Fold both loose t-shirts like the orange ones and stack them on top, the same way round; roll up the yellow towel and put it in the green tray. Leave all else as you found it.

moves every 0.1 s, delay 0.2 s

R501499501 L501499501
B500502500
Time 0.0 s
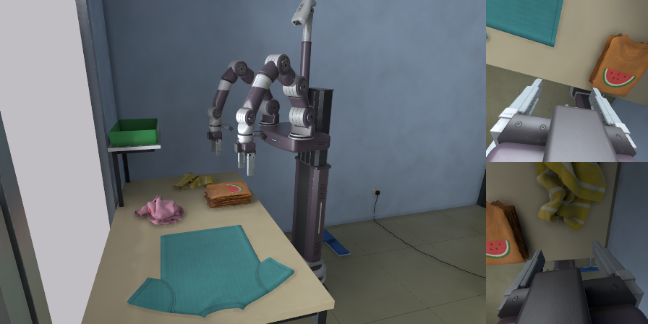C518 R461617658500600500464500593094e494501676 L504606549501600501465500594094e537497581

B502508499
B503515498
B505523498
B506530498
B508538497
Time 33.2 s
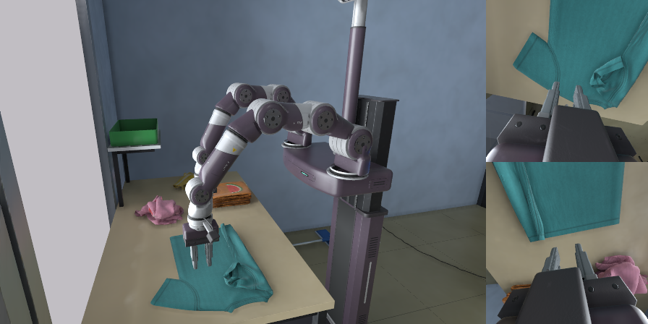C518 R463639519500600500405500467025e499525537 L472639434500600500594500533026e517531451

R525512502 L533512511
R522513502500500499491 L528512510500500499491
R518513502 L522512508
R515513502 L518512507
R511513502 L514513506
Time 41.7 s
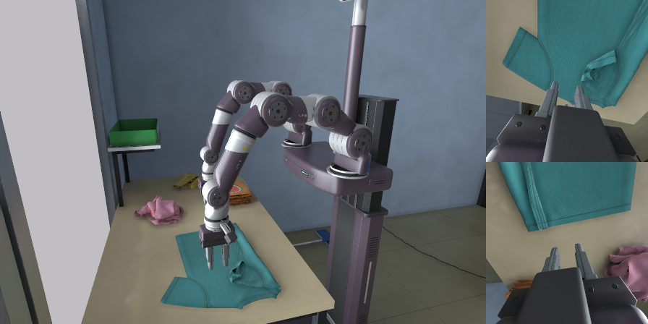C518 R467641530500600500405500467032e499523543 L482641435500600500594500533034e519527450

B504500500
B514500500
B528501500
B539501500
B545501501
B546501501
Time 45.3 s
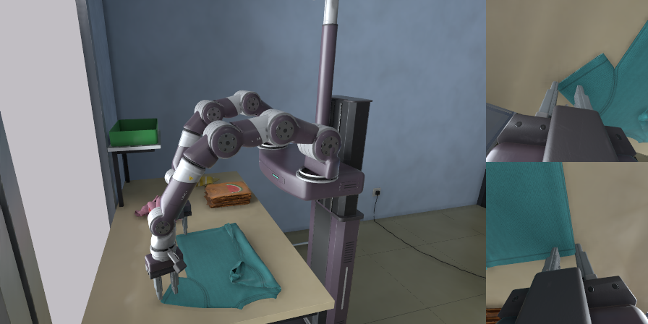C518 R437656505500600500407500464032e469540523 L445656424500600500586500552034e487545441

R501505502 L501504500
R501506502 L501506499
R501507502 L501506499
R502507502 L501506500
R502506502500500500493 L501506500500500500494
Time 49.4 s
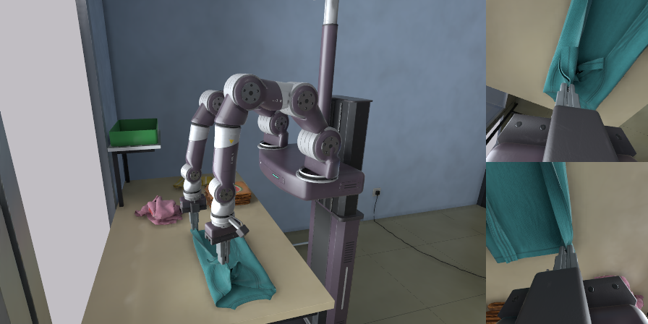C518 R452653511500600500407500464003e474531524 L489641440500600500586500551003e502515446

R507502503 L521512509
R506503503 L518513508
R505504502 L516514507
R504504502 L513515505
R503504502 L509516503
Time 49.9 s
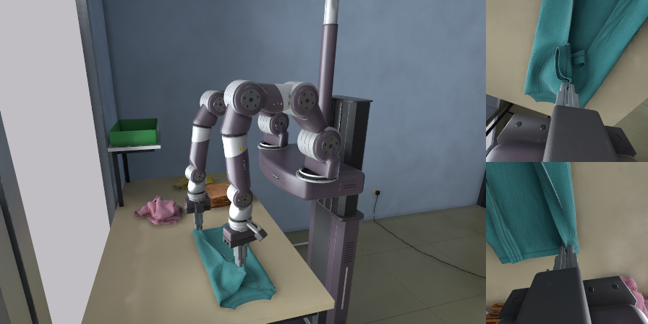C518 R455655512500600500407500464003e475531524 L499647444500600500586500551003e501520445

R502504501 L506516502
L503509502
R501500501
L501499501
hold
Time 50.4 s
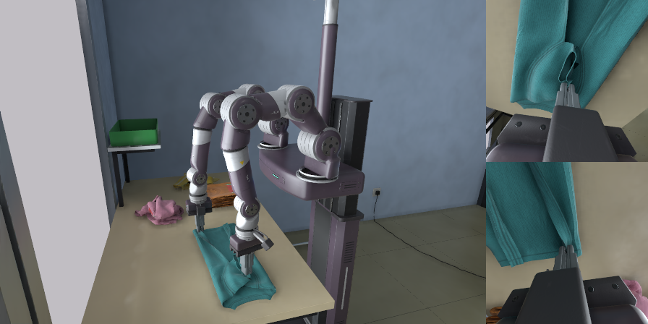C518 R456657513500600500407500464003e475533523 L503655446500600500586499551003e499528444

hold
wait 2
R501500501500500500510 L501500500500500500510
R502500501500500500513 L501501501500500500513
R503500501
R504499502 L502500501
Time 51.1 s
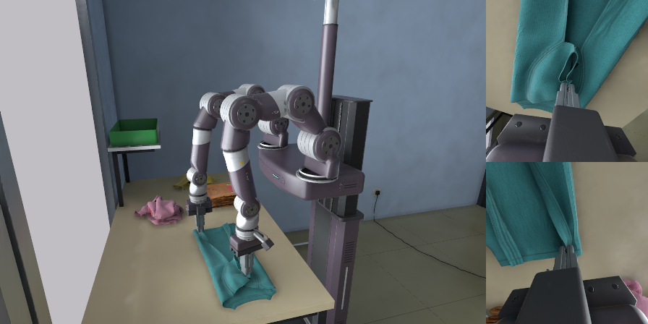C518 R456657513500600500407500465016e475533523 L503655446500600500586500551016e499528444

R505499503 L505500502
R507499503 L507499503
R509499503 L509499504e504500501
R511499504500500500503 L512499505500500501503e504500501
R512499505 L513498505e503500501
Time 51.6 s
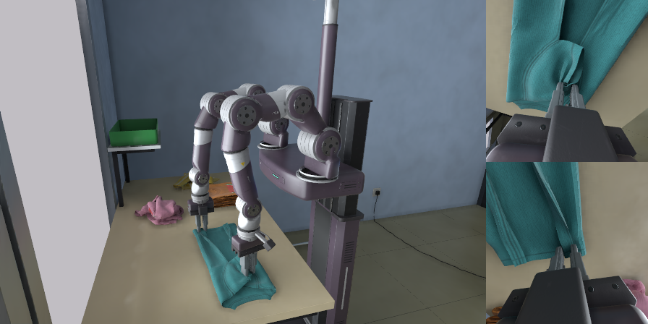C518 R458657514500600500407500465016e475532523 L505655447500600500586499551016e499529444

R512499506 L512498505e502500502
R511499505 L509499504
R510499504 L506498503
R509496503 L504495499
R509492500 L502492495
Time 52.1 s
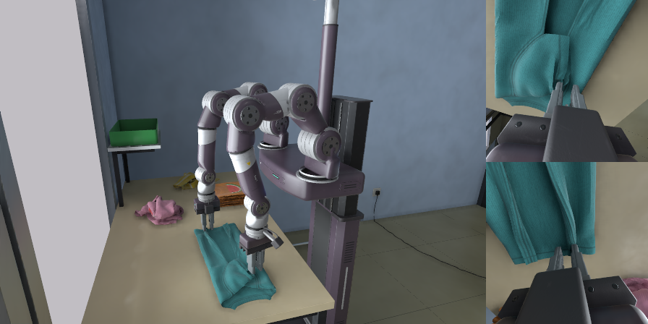C518 R464657516500600500406500465019e477531523 L511655449500600500586500551019e501529444

R510487497 L500486490
R510482495 L499482485
R509479494 L498479482
R508479493 L497478481499500499500
R506486496 L498485488
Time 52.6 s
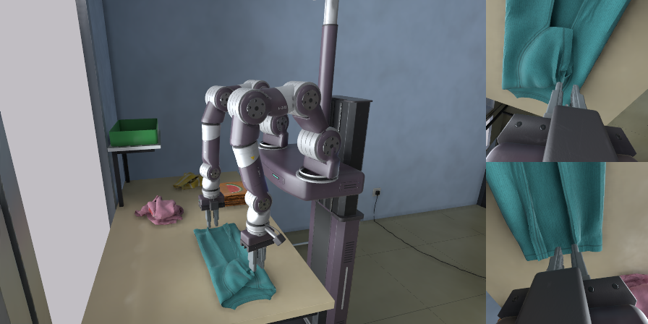C518 R469652515500600500406500465019e481526522 L511649445499600501586500551019e505523441

hold
hold
hold
R511500496499507500497 L490500497500504500500
R521500491500514500495 L480501494500509500496
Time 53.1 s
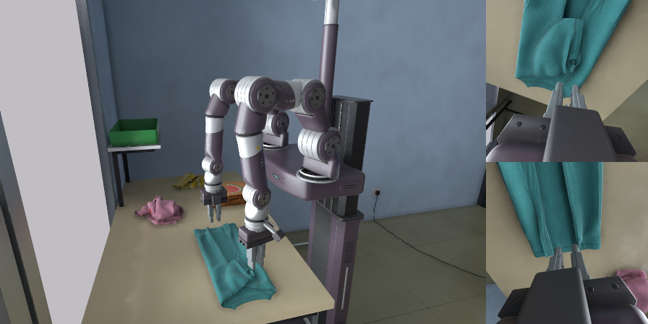C518 R471646513500600501407500464019e484521522 L510643439500600500586500551019e509516439

R524501489500517500500 L476502493500511500500
R523502489500517500500 L477503492500510501495
R522503491500517500500 L479504493500510501500
R520503491500517500495 L480504494500511500497
R518503492500517500500e520505498 L482504495500511500500e485506495
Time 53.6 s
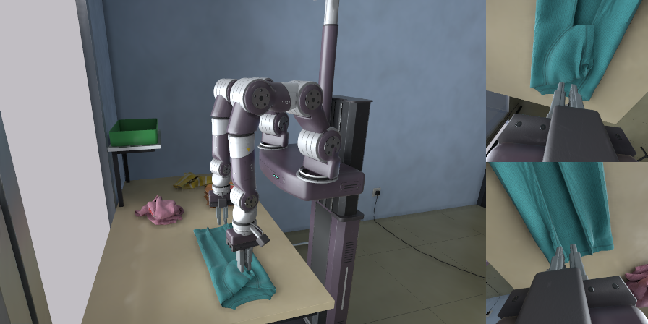C518 R480647508500600500401500487014e489520516 L500645436500600500592500539012e505518439

R517504493500517500500e522507503 L484505495500510501500e484506494
R515504493500517500500e518506501 L486506496500510501500e486507496
R513504494500517500500 L487506497500511501500
R510505495500518500500e510506497 L489507497500511500500
R508506497500517500492e509507500 L492507498500510500492
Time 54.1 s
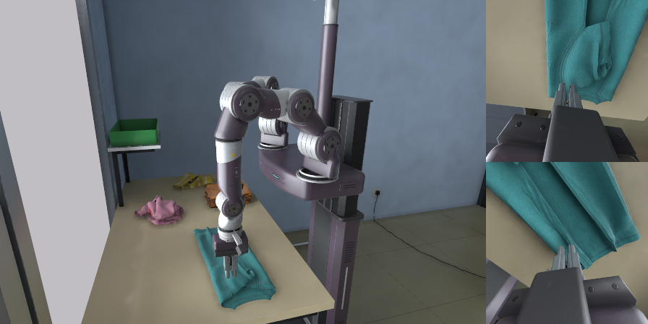C518 R490649503500600500402500519008e497523513 L490648433500600500598500520008e499521437

R506505498500517501500e507507501 L495506499500510501500
R504505499500516501500e506507502 L497506500500510501500
R502507500500514500500e504509503 L499508500500509501500
R501508501500512500500e500510500 L500509501500507500500
R500509501500510500500 L501510501500506500500
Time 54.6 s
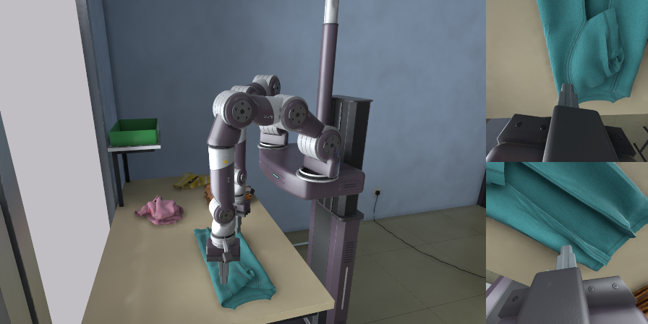C518 R494653501500600500413500549000e501527512 L486652432500600500600500500000e495525436

R501511501500509500500 L501511501500506500500
R501511501500510500500e501512501 L500511500500506501500e494512497
R500511501500509500500e501512504 L501511501499505501500e494511497
R495506503499502501500e497508505 L504507503499500500500e497506499
R490502506499495501500e492503505 L507502504499494500500e499502501
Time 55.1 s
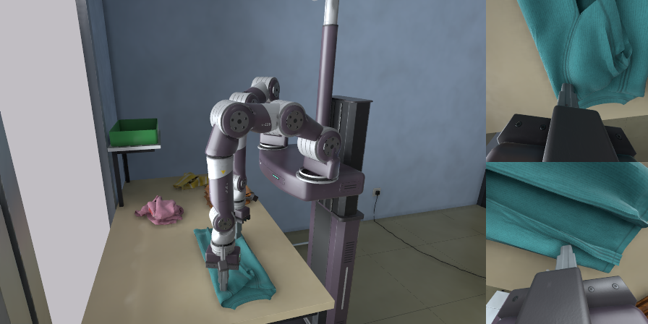C518 R494658501501600501425500566000e501532512 L486658431500600501599500487000e493531435

R485503506500491500500e488503505 L510502506500491500500e500502500
R483502506500489500500e488503506 L511501507501489499500e501501500
R481502507500487500500e487503507 L512501509501487499500
R481502507500486500500e486503507 L514501510500487499500
R479502507500486500500e486504507 L515501512501486499500
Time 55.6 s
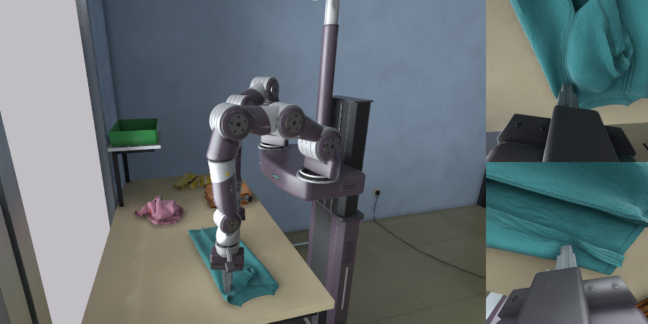C518 R487660504500600500419500558000e496534515 L490659433500600500600500500000e492533435

R477502506500485501500e486504507 L515501514501485499500
R477502505500484501500e487505507 L515501515501484499500e498502503
R476502504500483501500 L516501516502483499500
R476502503500483501500 L516501518502483499500
R475502501500482501500 L515501520502483499500
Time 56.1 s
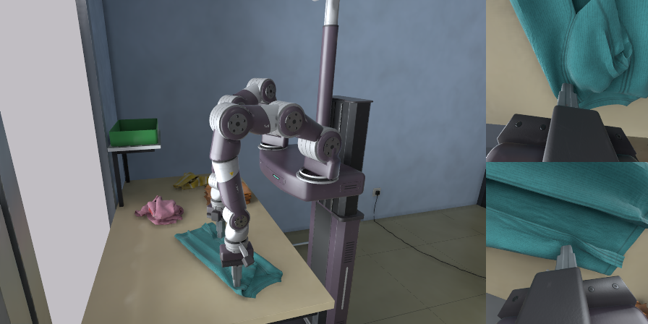C518 R477660506501600500407501537000e490535519 L496659439501600501597499523000e492533436

R476502500500482500500 L515501522502482498500
R478502499500483500500 L514501521503483498500
R486502500500489501500 L509501514502489499500
hold
hold
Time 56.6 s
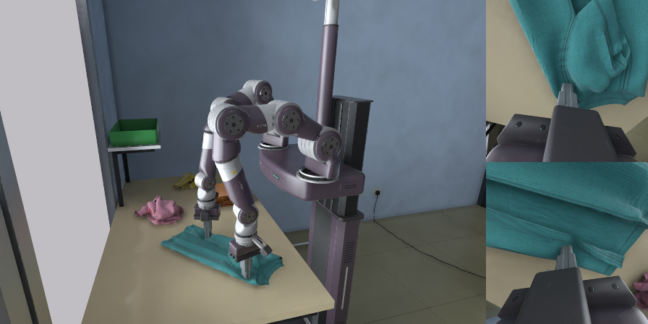C518 R464660506501600500400501506000e484537521 L504659449502600504585496552000e490534441

hold
hold
R491502498500492500500 L506501511502492499500
R482502496500485500500 L511501522503485498500
R479502496500482500500 L511501526503483497500
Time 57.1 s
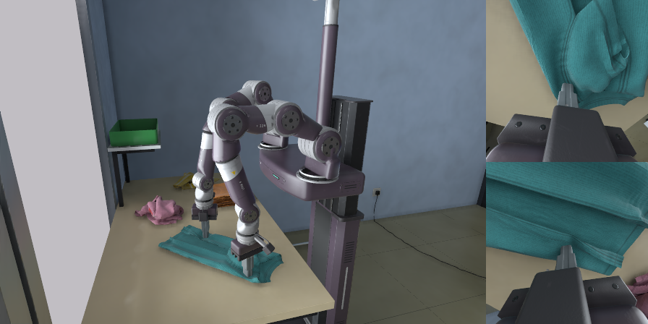C518 R463660506500600500400500503000e483537522 L504659450502600505583496555000e490534442

R480502495500482501500 L510501527503483497500
R482502493499483501500 L509501527504483497500
R484502493499483500500 L509501527504483497500
R486502493500484500500 L507501526504484497500
R487502492500484501500 L505501526504484496500
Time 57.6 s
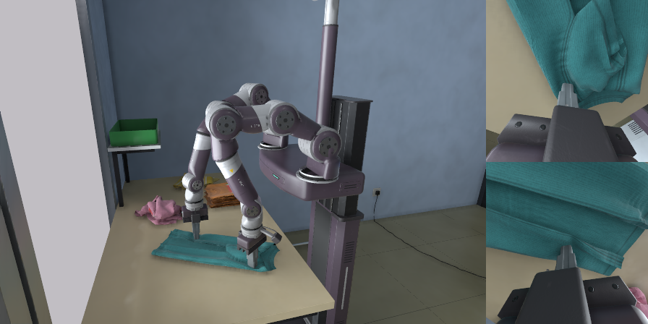C518 R453660503500600500404500473000e479541522 L509659462504599510563490577000e486536451

R488502492500485501500 L504501525504485496500
R490502492500486500500 L504501524504486497500
R492502492499487500500 L503501523504488497500
R493502493499488501500 L501501521504489497500
R494502494499489501500 L500501519503490497500
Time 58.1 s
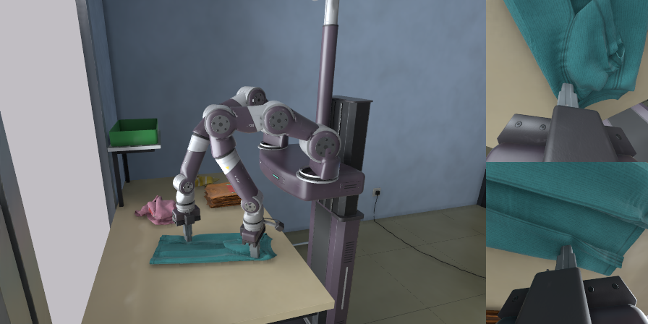C518 R446660499501600501415501448000e477544520 L512659475506598516539483591000e484538464

R496502495500491500500 L500501516503491497500
R498502497500495500500 L501501510
L501501504501498499500
hold
hold
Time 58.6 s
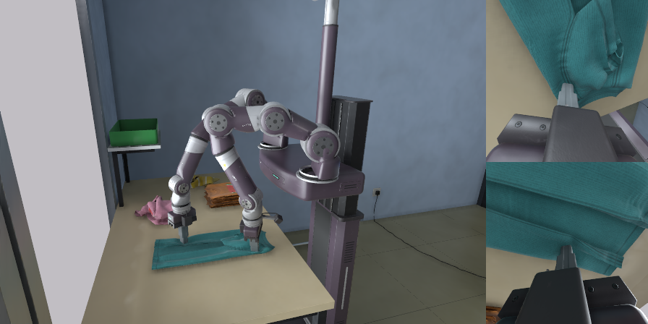C518 R443660496500600500424500435000e476546519 L512659483508597521523478595000e483538472

R501502500500499500500
R501500500 L500499500500501501500
R500492500 L498490496496504502500
R500485501 L495482492492506504500
R500481501 L492479491490508505500
R500482501 L491481491490508504500
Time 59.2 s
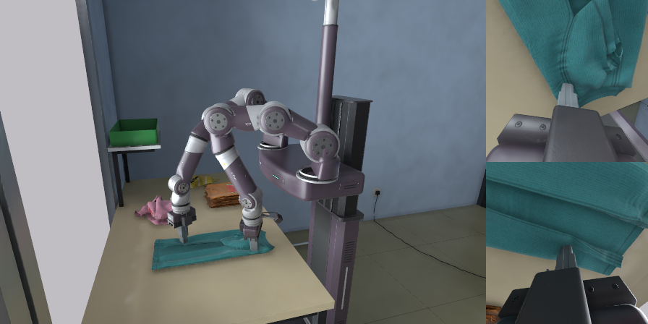C518 R442657496500600500425500434000e477543520 L511656482507598517527482595000e485533474

R499486501 L489485490490508504500
R498490501500501500510 L487489488491508504510
R497494501500503500507 L485493488495510502507
R496496501500505500500 L482496488498511501500
R495497501500506500500 L478497486499512501506
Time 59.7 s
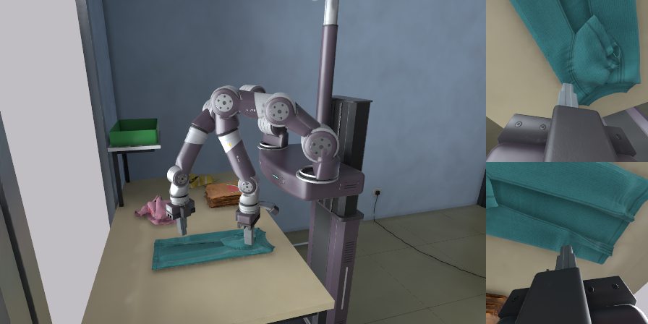C518 R442650497500600500425500434009e477538521 L505649477501600501540498591009e489524478

R494498502500506500509 L474497485500511500509
R493498503500506500500 L472497484500511500500
R492498502500506500511 L470497482499511500504
R491498501500506500500 L468497482499511500500
R491498502500506500505 L466497482500512501504
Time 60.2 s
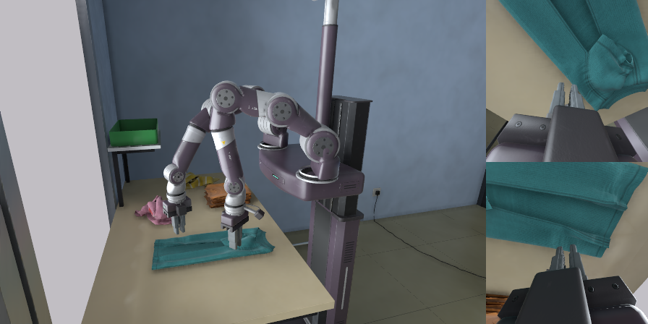C518 R438649498500600500418500443013e476538522 L492647469500600501559499581013e489520469

R490498502500506501500 L466498482500512501500
R490498501500506501504 L466498482500511500505
R491499500500506500500 L466498483500511500500
R491499500500506500504 L467498484499512501504
R492499499500506500500 L469499486499512501500
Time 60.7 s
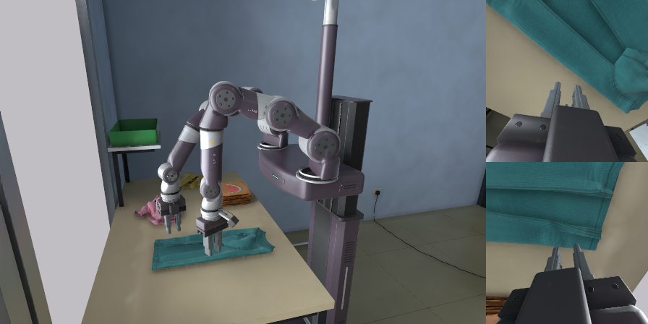C518 R432648498500600500412500453026e473540523 L472646459501600501576499565026e487521460

R493499499500506500500 L471500488500511501500
R493500498498506500500 L472500492501510501500
R494500496497505500503 L472501496502509502503
R495501496497504499500 L471503500503509502500
R495501495497504499500 L471504504503509502500
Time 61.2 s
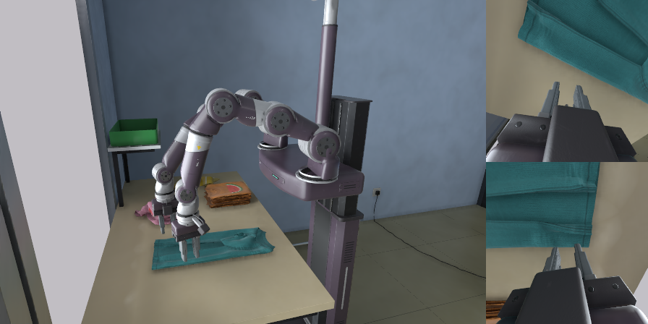C518 R428649497501600499407500463030e471543523 L457646453500600501587499549030e486526457

R494502495496504499500 L470505508503509502500
R495503495496504499503 L470506510503508502503
R496503494497504499500 L471507512503508502500
R497502494497504499500 L475506512503508503500
R499501497 L486503507
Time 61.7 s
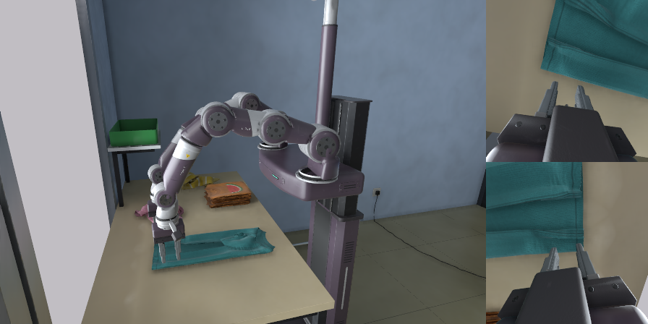C518 R425650494502600493405500470036e469546524 L440649455499600507594499534036e482536457

hold
hold
L502500501500500500500
hold
hold
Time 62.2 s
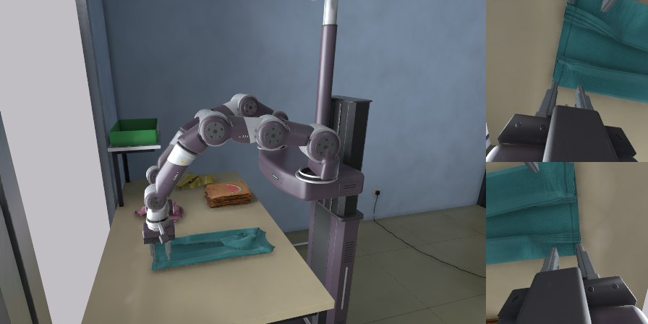C518 R423651493503599490404500473036e469548524 L433651458497599510596500527036e481541458

R499506502 L498506501
R498513505501501501500 L495512502499501500500
R498516506 L495515502
R498514505501501500500 L495514502499501500500
R498512504501502500500 L496512503499501500500
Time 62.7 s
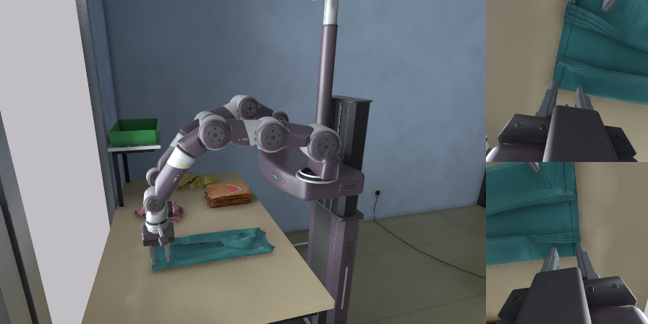C518 R423654494503600491403500474036e468551524 L432654459498600510597500526036e480545459

R499510504501502501500 L497509502498501500500
R500507503501501501500 L498506501
R501506503 L499504501499501501500
R501506502501501500500 L500505501
hold
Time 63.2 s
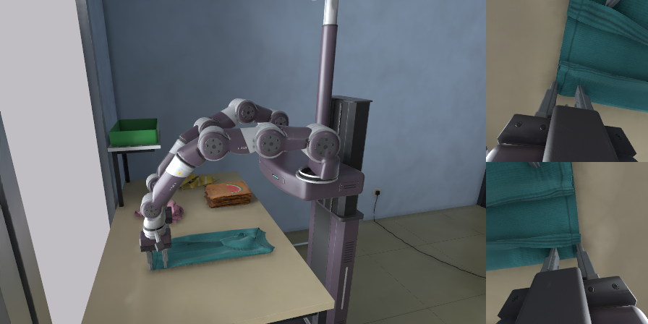C518 R421659496502600492403500476036e467556524 L429659459498600507597500524036e479553460

R501506502501500499494 L501504501500500499494
R502506503
hold
hold
R504506502501500499494 L502504501500500500494
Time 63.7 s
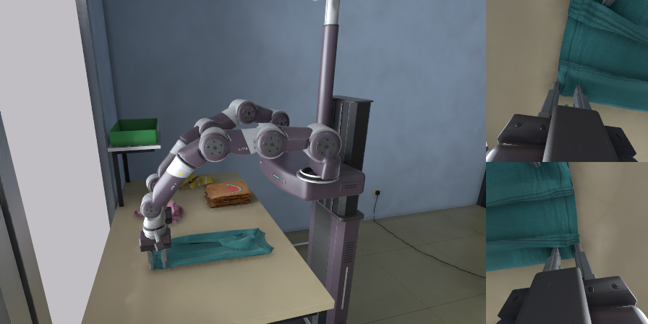C518 R421659496501600493403499477030e467557524 L429659460498600507597500524030e479554461

R505506503 L503504501
R506506503501500499494 L504504501500500500494
R507506503 L505505502
R507506503501500498494 L506505502500500499493
R507506503 L507504502
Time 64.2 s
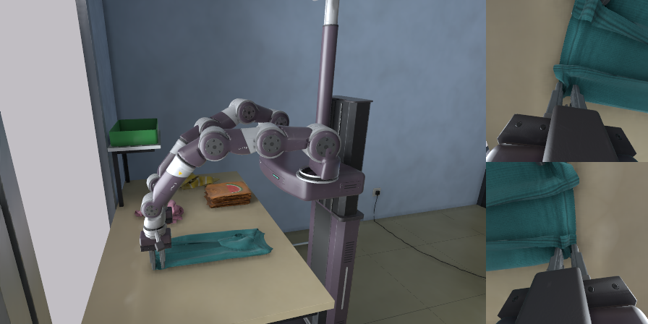C518 R421659496500600493403499477019e467556524 L429659460498600507597501524019e479553461

R507506503500500499495 L506504501500500499496
L506504501
R507506502
L505504501
R506506502
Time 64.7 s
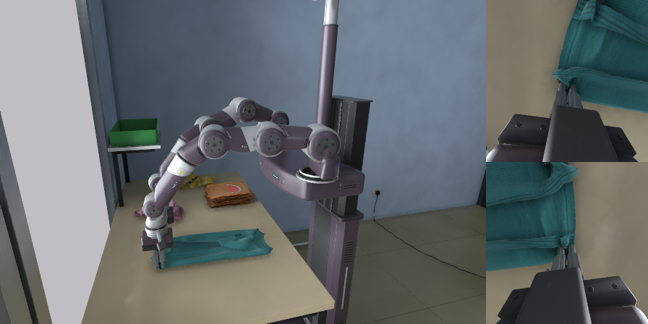C518 R422659496500600492403498477008e468555524 L431659460498600507597501524008e479552461

hold
hold
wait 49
R506503502 L504502501
R507499503 L506498501
R508491503 L508490502
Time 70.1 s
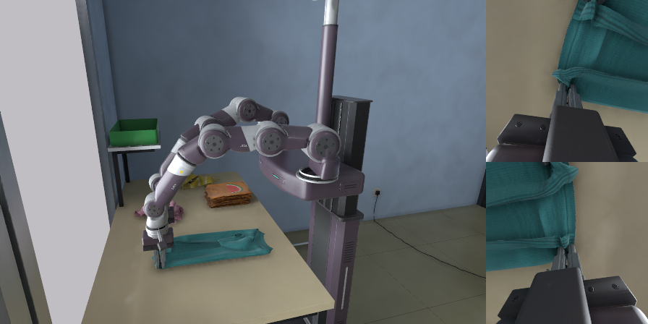C518 R423659496500600492403498477008e468555524 L431659460498600507597500524008e479551461

R509482503501499499495 L509481502500501500495
R511476503 L510476503
R512475503 L511476503500500500500
R512478503 L512478503
R512481503 L512481503
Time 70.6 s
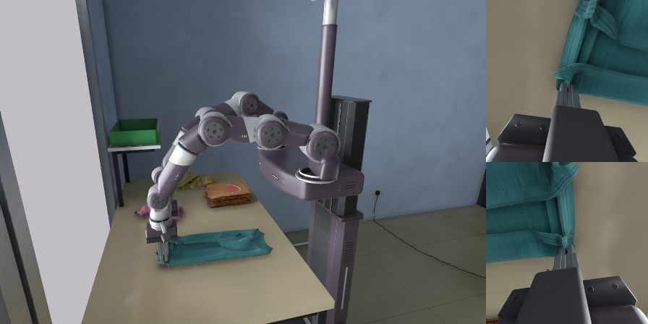C518 R427652498501600493403500476004e470546525 L435651461498600507597500523003e480542461

R513482504 L513483503
R515483504 L514484504
R517483504 L516483505
R518484505 L519484505
R520485505 L520485504
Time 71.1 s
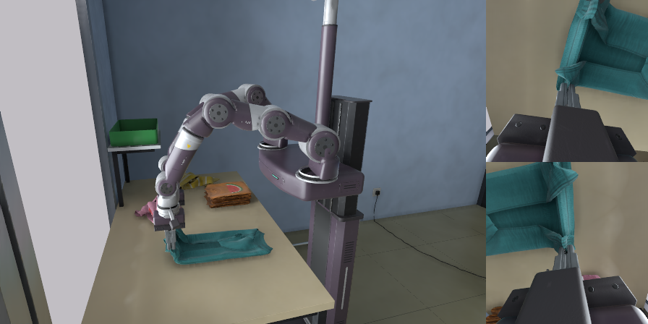C518 R434642499501600493403500476004e474534526 L442642463498600507597500523003e483530462

R521485505 L521485505
R522486506 L521485506
R523486507 L523486506
R518489505 L519490505
R509495502 L509495502
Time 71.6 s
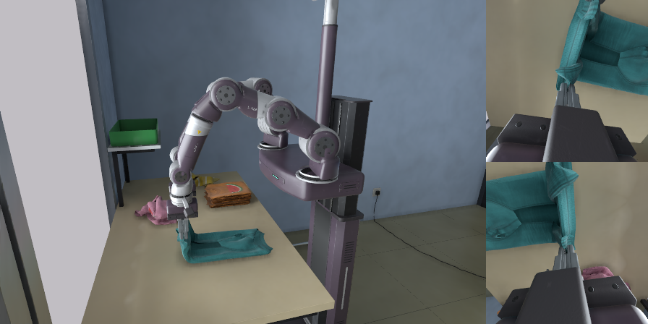C518 R445634502501600493403499476004e481523528 L453634465498600507597500524003e489518464

hold
R500500500 L500500500
hold
hold
hold
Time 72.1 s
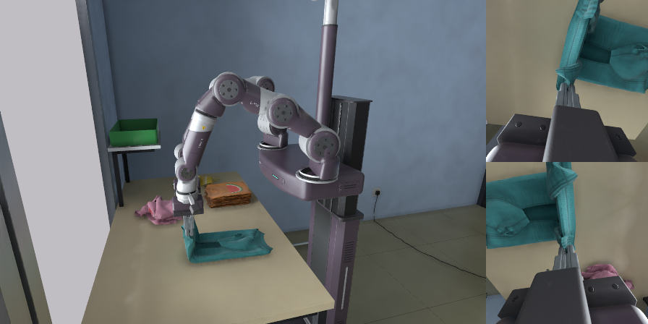C518 R448632502502600494403500476004e483519528 L456632466499600507597500523003e491514464

B498500500
B488501500
B473501500
B459501499
B449502499
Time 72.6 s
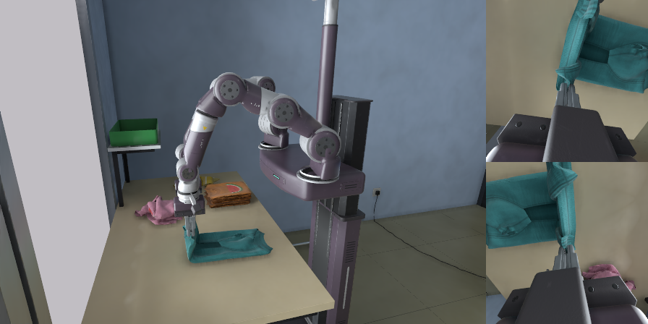C518 R450633503502600494403501476004e485519529 L458633467499600507597499523003e493514465

B445503500
B445503500
B451502499
B460501499
B474501500
